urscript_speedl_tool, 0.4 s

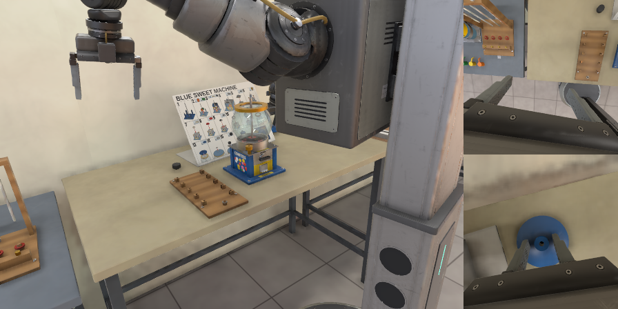R 168 463 1524, -18 94 29, 84 0 55, 46. L -285 115 696, -19 98 8, 91 14 39, 110. Base. Camera 497, -2 37 93, 100 7 0

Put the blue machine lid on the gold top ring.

speedl(in_tool([0.000, 0.000, 0.001, 0.01, 0.00, 0.01]), a=5) # right
rq_move(241) # right
speedl(in_tool([0.000, 0.000, 0.000, 0.00, 0.00, 0.00]), a=5) # left
rq_move(0) # left
set_base([0.000, 0.000, 0.000])
